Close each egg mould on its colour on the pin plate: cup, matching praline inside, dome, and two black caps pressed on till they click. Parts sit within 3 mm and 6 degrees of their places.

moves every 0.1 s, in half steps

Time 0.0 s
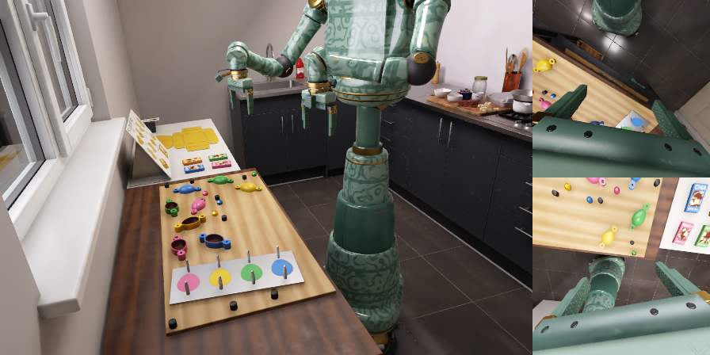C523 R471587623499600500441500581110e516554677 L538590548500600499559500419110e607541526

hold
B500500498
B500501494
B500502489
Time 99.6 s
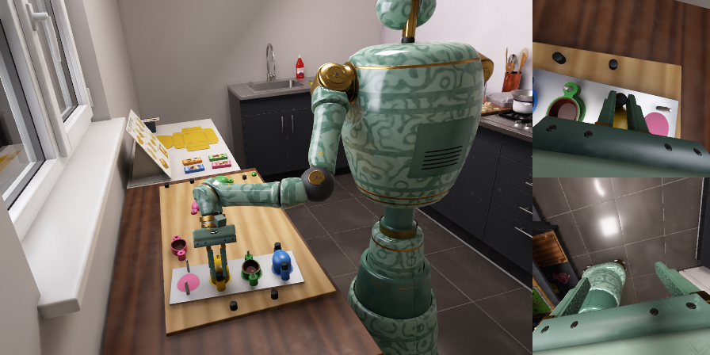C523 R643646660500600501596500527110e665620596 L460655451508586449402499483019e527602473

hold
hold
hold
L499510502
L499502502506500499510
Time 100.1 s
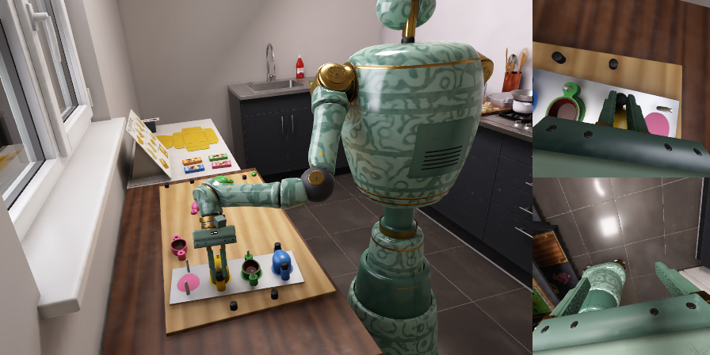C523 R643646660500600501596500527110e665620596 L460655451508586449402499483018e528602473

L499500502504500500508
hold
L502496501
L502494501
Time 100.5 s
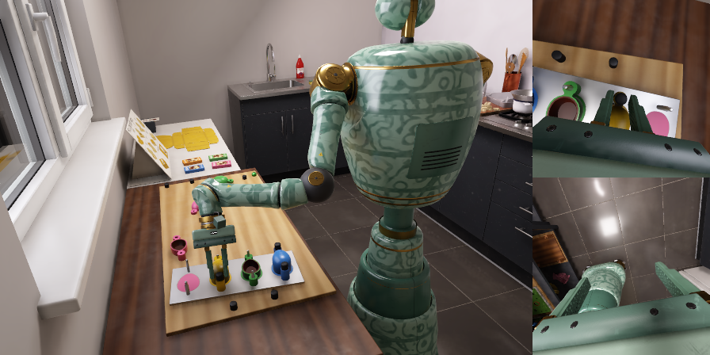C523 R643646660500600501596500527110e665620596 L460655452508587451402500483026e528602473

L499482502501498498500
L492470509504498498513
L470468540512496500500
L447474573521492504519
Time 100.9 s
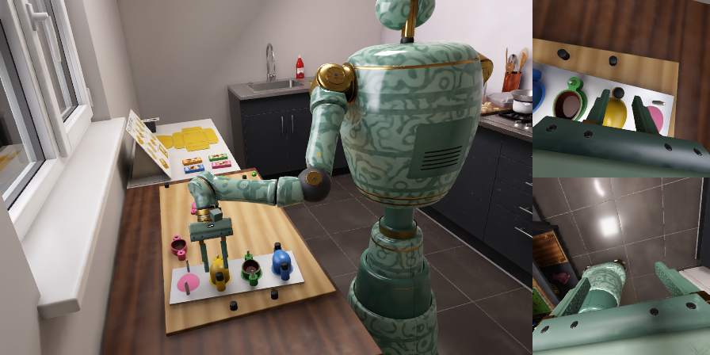C523 R643646660500600501596500527110e665620596 L457650456509589455402501481039e524602474

L426488598527490506500
L413498615533488507512e417508559
L408502622535488508500e416502565
L411504621534488510500e424494563
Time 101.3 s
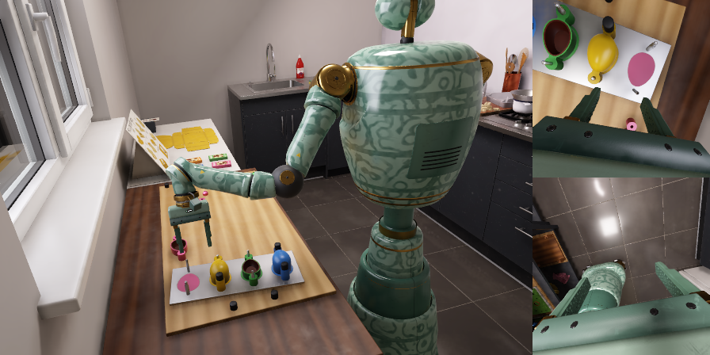C523 R643646660500600501596500527110e665620596 L439648480508597478404501472068e507603486

L414514616533488512500
L421526606530488512500
L443524575522492510500
L470518540513496506500
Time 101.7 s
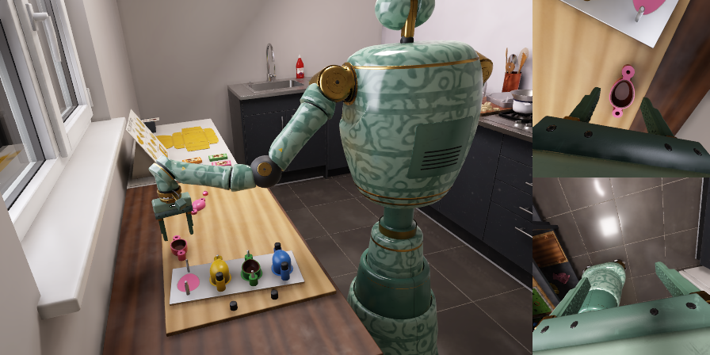C523 R643646660500600501596500527110e665620596 L423652500502600498406501465068e494601498

L490510515
L498504503
hold
hold
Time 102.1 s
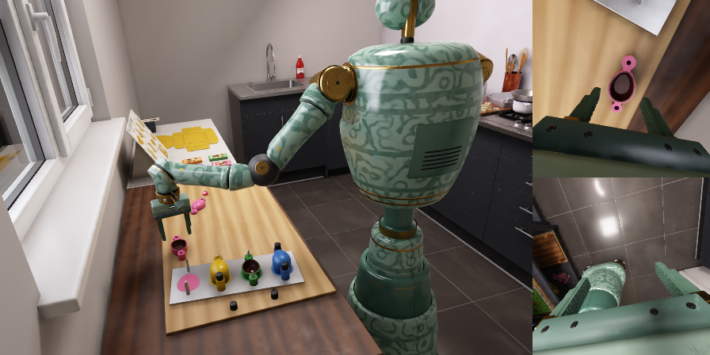C523 R643646660500600501596500527110e665620596 L420654504500600502407501464068e493600499

L501512498499500502500
L502526497496500502500
L502536497
L501540498
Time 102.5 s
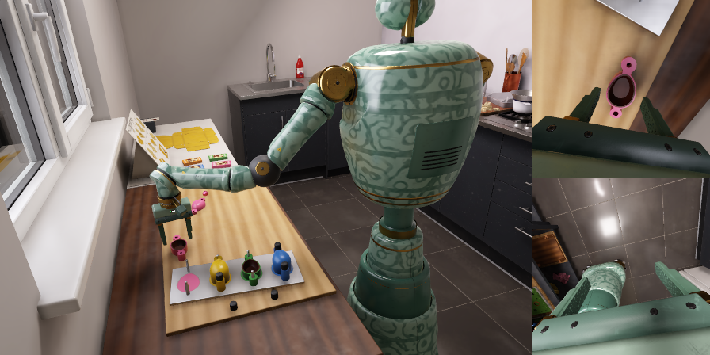C523 R643646660500600501596500527110e665620596 L421658503499600500407500464068e493601499

L501534498
L501524498
L500514500
L502506501
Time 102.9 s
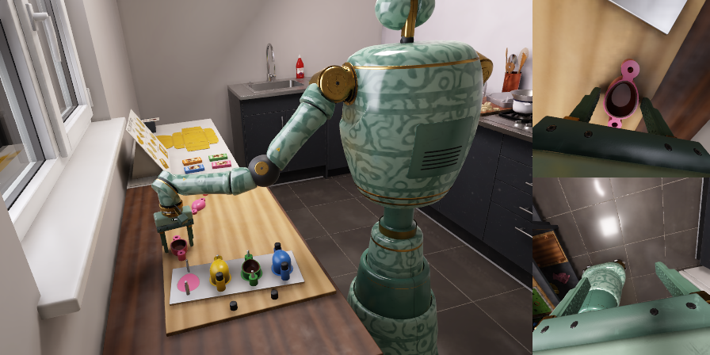C523 R643646660500600501596500527110e665620596 L421665503500600500407500464068e493602500

hold
L500500500
hold
L500498500500500500480
hold
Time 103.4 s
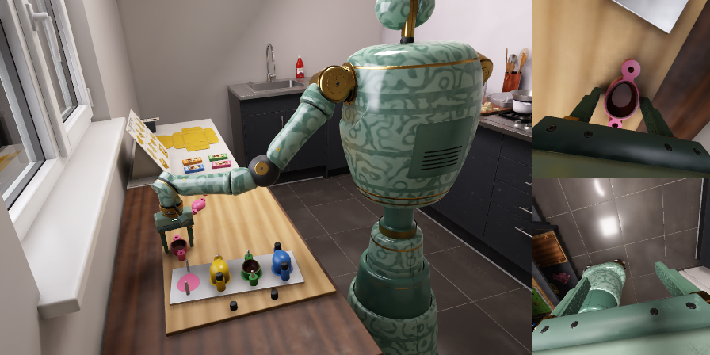C523 R643646660500600501596500527110e665620596 L421665503499600500407500464060e493602500

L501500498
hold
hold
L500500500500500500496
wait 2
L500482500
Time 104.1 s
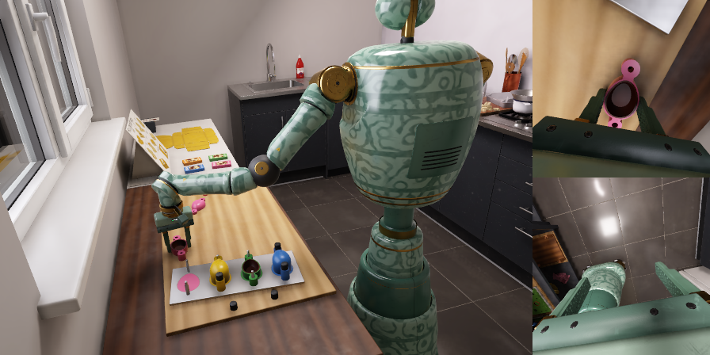C523 R643646660500600501596500527110e665620596 L421665503500600500407500464052e493602500

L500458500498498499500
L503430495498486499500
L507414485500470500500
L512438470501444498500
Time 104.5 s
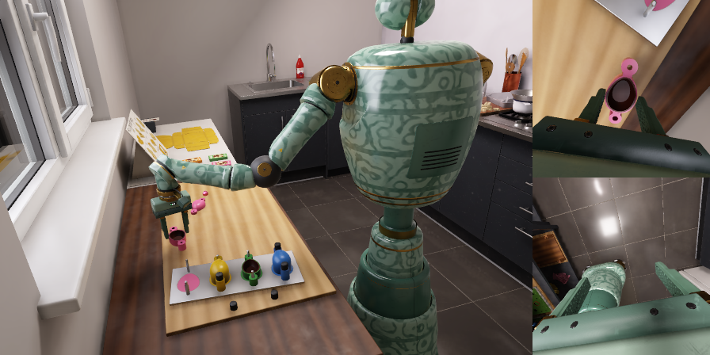C523 R643646660500600501596500527110e665620596 L422649501499600500414499449052e494601498

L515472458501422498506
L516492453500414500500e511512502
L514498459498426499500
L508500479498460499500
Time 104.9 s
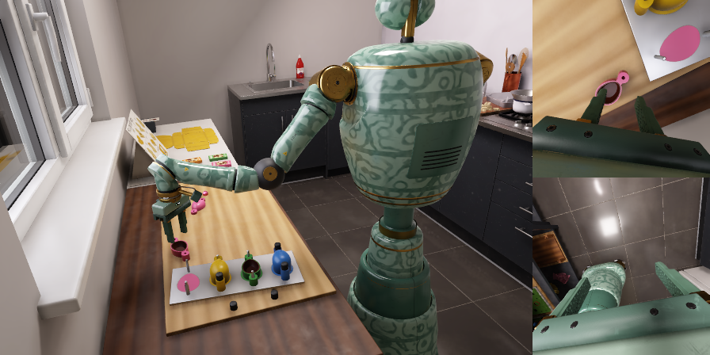C523 R643646660500600501596500527110e665620596 L425648492500600500455500410048e496603497

hold
L500500500
L499500502500502500506
L497500508500512500500
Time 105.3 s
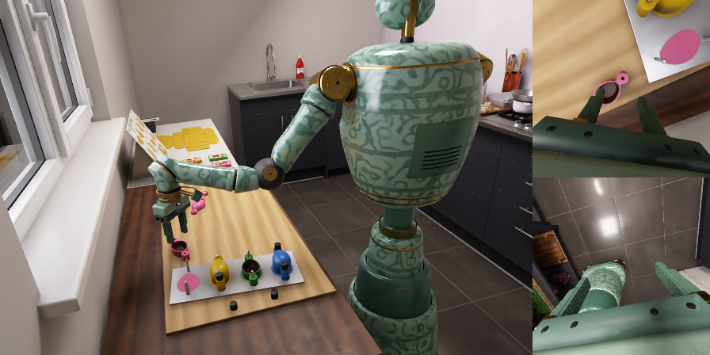C523 R643646660500600501596500527110e665620596 L425648492500600500456500410054e497603497

L495504516500530500514
L490516531500556500500
L488526542500570500500
L489524536500556500500
